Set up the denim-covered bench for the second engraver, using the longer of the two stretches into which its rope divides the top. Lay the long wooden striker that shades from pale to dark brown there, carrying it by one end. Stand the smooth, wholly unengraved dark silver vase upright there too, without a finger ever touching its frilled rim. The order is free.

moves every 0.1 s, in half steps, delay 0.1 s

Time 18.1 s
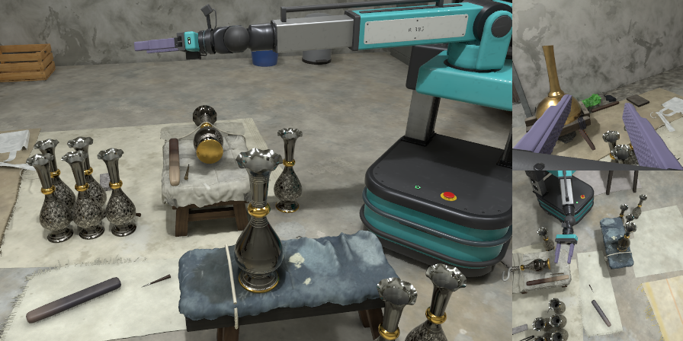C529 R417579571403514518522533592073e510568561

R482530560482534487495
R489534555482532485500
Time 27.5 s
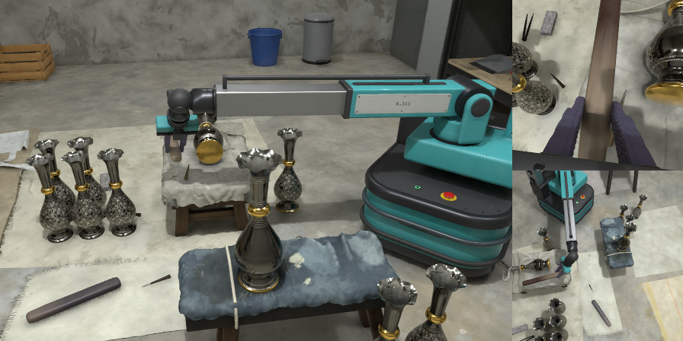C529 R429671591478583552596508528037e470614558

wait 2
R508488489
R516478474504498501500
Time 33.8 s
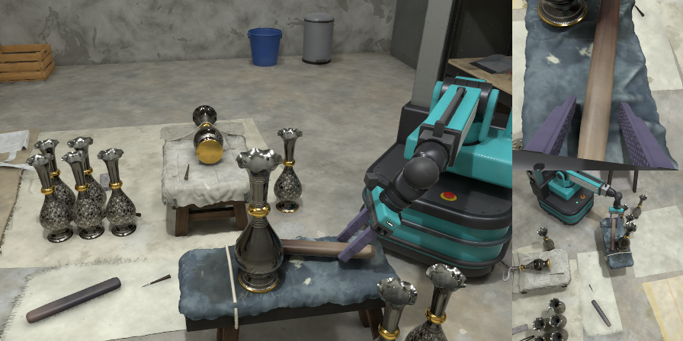C529 R555678468444583506510499600060e607619485

R531412497498500500523
R539406496
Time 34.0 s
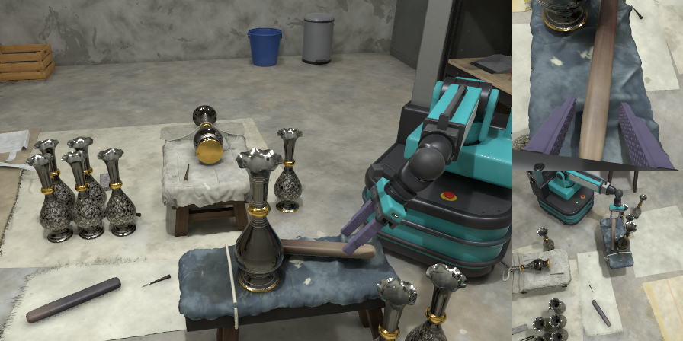C529 R557672468444583506510499600060e608615485

R545414495500500500540
R548430493502500500540
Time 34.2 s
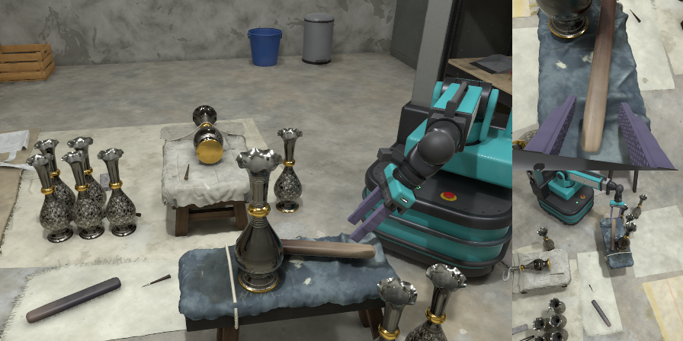C529 R561662468444583505510500600060e611607486

R543448495502500500540
R535462495500500500528
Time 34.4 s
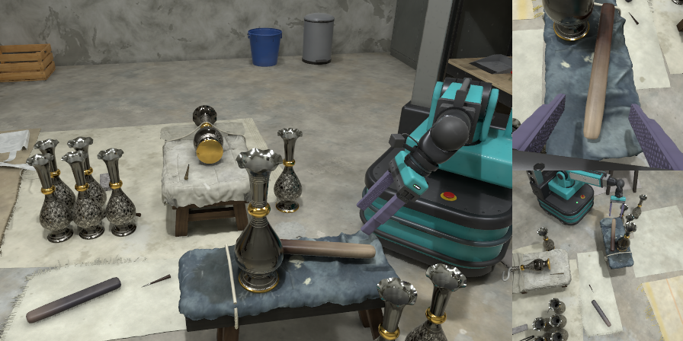C529 R567653467444583506510500600100e618599485

R523476497
hold
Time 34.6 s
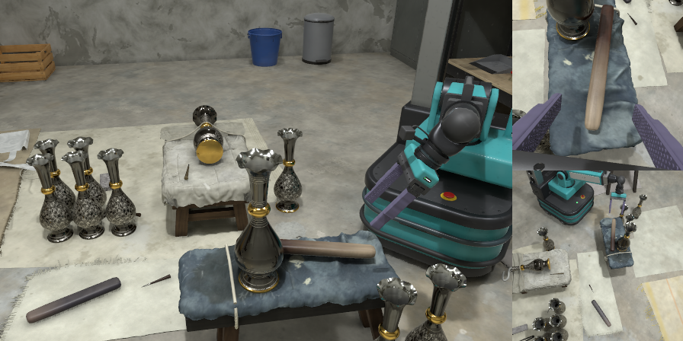C529 R570650467444583506510500600113e620597485

R502498500
hold
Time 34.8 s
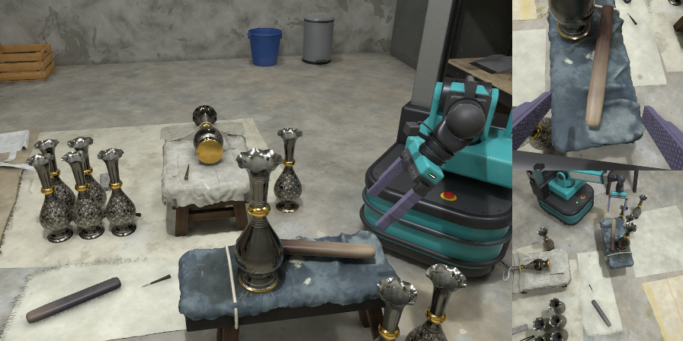C529 R571649467444583506510500600128e620596485

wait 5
R500502498
hold
hold
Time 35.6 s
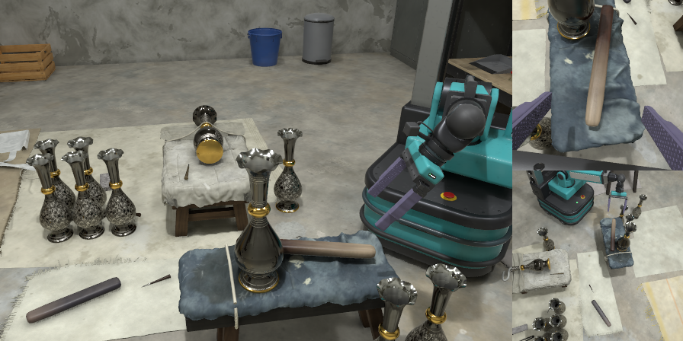C529 R571649466444583506510500600128e620597485

hold
hold
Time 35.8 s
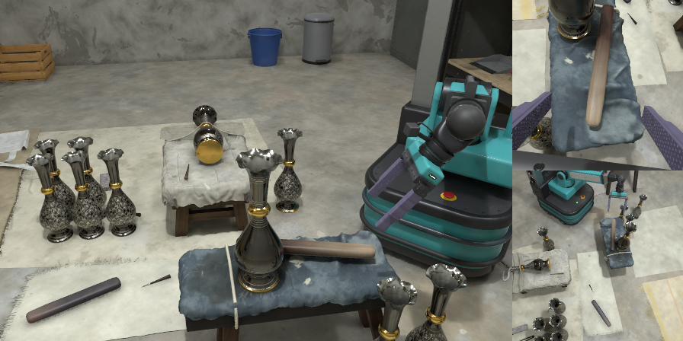C529 R571649466444583506510500600128e620597485

hold
hold
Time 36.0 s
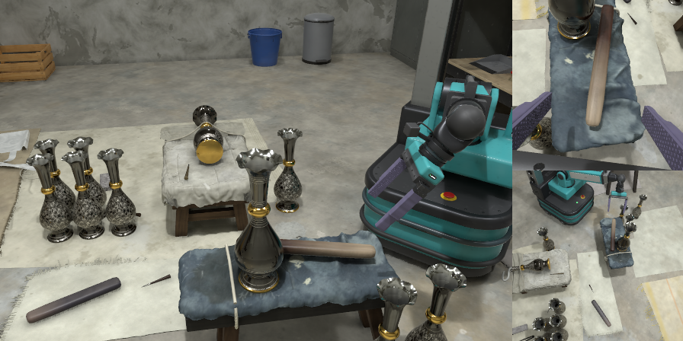C529 R571649466444583506510500600128e620597485

hold
hold
